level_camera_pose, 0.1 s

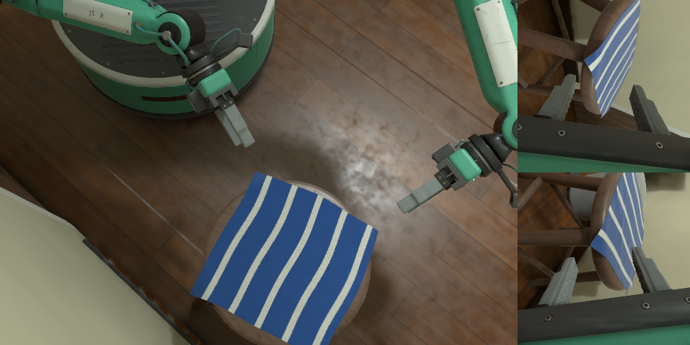R -33 809 308, 49 45 -75, 26 -89 -37, 65. L 249 801 186, -76 43 -48, -37 -90 -22, 65. Camera 1299, 0 96 29, 100 0 0
R492702327549545425526411463065 L562700297424543452463410478065

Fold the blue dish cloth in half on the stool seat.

R492704327549542424523409464065 L562702296424541450464409479065
